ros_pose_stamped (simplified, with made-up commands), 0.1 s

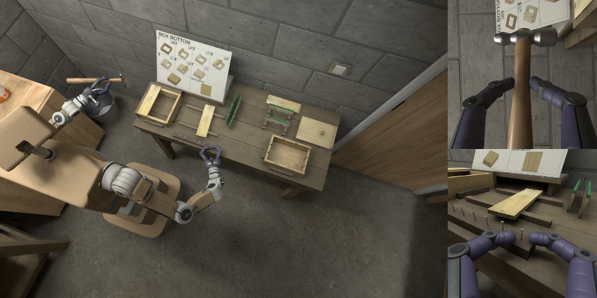R 395 -463 25, 86 48 -14, 49 -87 0, 14, tips 0 -16 130, 0 15 131. L 499 149 211, 90 -43 0, 0 0 -100, 15, tips 0 16 145, 0 -16 146. Base. Camera -18 -709 1385, 29 11 -95, 34 -94 -1
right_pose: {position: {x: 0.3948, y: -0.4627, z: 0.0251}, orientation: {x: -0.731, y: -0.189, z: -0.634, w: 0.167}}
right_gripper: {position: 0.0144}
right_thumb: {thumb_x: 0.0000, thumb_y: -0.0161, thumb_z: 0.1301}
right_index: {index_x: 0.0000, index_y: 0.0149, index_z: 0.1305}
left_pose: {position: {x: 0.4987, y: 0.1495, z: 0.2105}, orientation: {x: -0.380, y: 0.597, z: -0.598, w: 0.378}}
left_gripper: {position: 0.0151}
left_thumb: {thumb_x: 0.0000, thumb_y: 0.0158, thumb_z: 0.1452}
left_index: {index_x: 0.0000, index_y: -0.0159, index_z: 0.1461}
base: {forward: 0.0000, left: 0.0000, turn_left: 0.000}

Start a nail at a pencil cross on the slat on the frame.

right_pose: {position: {x: 0.3947, y: -0.4627, z: 0.0252}, orientation: {x: -0.731, y: -0.189, z: -0.635, w: 0.167}}
right_gripper: {position: 0.0078}
right_thumb: {thumb_x: 0.0000, thumb_y: -0.0116, thumb_z: 0.1301}
right_index: {index_x: 0.0000, index_y: 0.0109, index_z: 0.1305}
left_pose: {position: {x: 0.4987, y: 0.1496, z: 0.2114}, orientation: {x: -0.380, y: 0.594, z: -0.600, w: 0.377}}
left_gripper: {position: 0.0006}
left_thumb: {thumb_x: 0.0000, thumb_y: -0.0109, thumb_z: 0.1313}
left_index: {index_x: 0.0000, index_y: 0.0233, index_z: 0.1220}
base: {forward: 0.0000, left: 0.0001, turn_left: 0.000}
